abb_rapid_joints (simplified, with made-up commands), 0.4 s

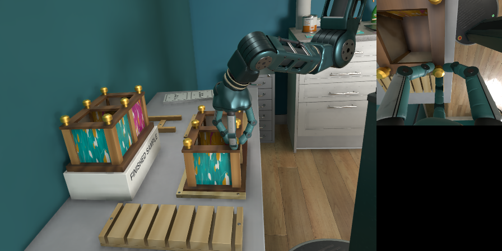R joints -101 13 94 -38 -94 -112, 73 394 154, -1 0 -100, -90 -43 1, 21, tips 0 -21 152, 15 9 151, -16 9 151. Torso joints 833. Base. Camera -560 735 525, 86 -30 -40, -37 -92 -11
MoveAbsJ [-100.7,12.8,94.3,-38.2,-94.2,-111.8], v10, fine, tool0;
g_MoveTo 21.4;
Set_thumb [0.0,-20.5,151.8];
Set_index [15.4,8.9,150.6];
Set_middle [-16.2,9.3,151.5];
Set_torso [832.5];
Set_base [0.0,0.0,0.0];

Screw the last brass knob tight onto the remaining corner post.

MoveAbsJ [-99.3,9.4,99.1,-31.7,-83.8,-129.0], v80, fine, tool0;
g_MoveTo 29.0;
Set_thumb [0.0,-23.9,152.1];
Set_index [19.5,11.1,151.6];
Set_middle [-19.8,10.7,152.0];
